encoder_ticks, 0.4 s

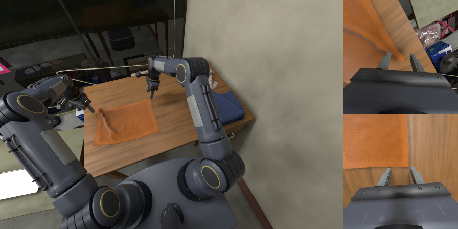R joints -12 64 -7 56 4 62 -86, 627 -49 870, -2 30 -95, 100 6 0, 54. L joints 10 54 -4 58 -18 64 138, 613 338 867, 0 0 -100, 61 80 0, 54. Torso joints 504. Base. Head -17 57. Camera 41 -20 1504, 51 -16 -84, -30 -96 0
1910,2774,1970,2680,2094,2755,1068,54,2162,2661,2003,2712,1843,2780,3616,54,504,0,0,2048,1852,2700

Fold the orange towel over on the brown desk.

1885,2749,1956,2712,2079,2753,1091,54,2158,2630,2010,2746,1835,2780,3575,54,504,0,0,2048,1852,2700
